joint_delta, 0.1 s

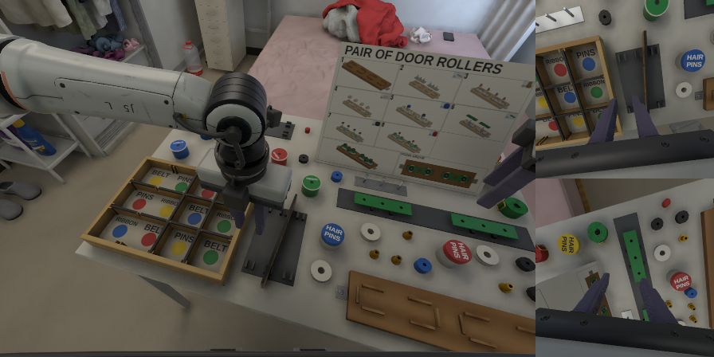R joints 93 76 -97 92 -89 86 -35, 436 -473 94, -1 0 -100, -78 63 1, 62. L joints 97 20 -101 112 -87 80 -107, 359 34 92, 0 0 -100, -32 -95 0, 30. Torso joints 305. Base. Head 0 52. Camera 145 0 507, 62 0 -79, 0 -100 0

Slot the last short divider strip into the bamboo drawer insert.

R491509510419498501503500 L495460507467502501493500
